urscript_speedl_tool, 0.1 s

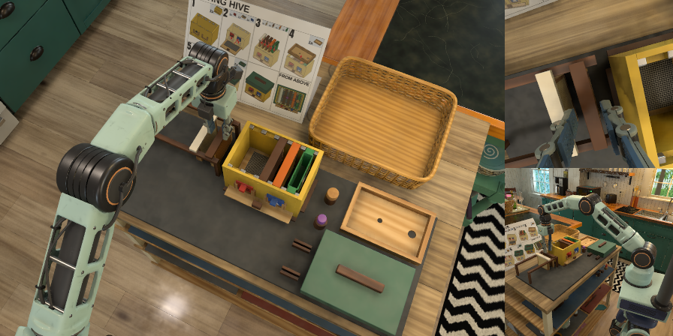R -93 978 569, 0 100 0, 90 0 -44, 34. Base. Camera 1131, 0 91 42, 100 0 0

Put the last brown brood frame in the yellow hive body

speedl(in_tool([-0.003, 0.006, 0.073, 0.00, 0.00, 0.00]), a=5)
rq_move(192)
set_base([0.000, 0.000, 0.00])
